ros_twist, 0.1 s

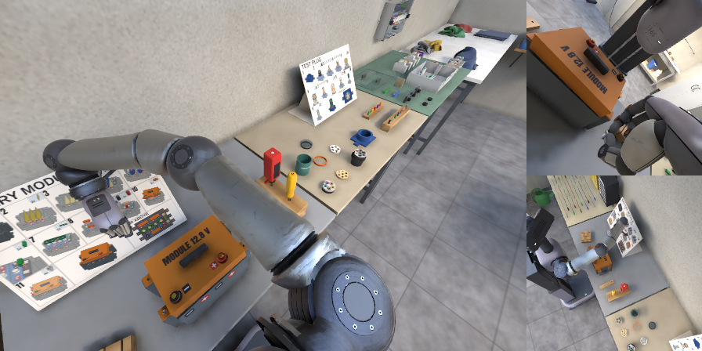R 503 -19 179, 0 1 -100, -98 19 0, 0, tips 15 30 90, 16 47 91, 6 38 54, -8 35 49. Base. Head -48 49. Camera 103 -60 644, 44 -49 -75, -75 -66 0

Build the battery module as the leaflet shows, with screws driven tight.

twist: {linear: {x: -0.107, y: 0.042, z: -0.014}, angular: {x: 0.06, y: 0.47, z: -0.09}}
gripper: {position: 0.000}
thumb: {thumb_x: 0.000, thumb_y: 0.000, thumb_z: 0.000}
index: {index_x: 0.000, index_y: 0.000, index_z: 0.000}
middle: {middle_x: 0.000, middle_y: 0.000, middle_z: 0.000}
ring: {ring_x: 0.000, ring_y: 0.000, ring_z: 0.000}
cmd_vel: {linear: {x: 0.000, y: 0.000}, angular: {z: 0.00}}
head: {pan: 0.00, tilt: 0.00}
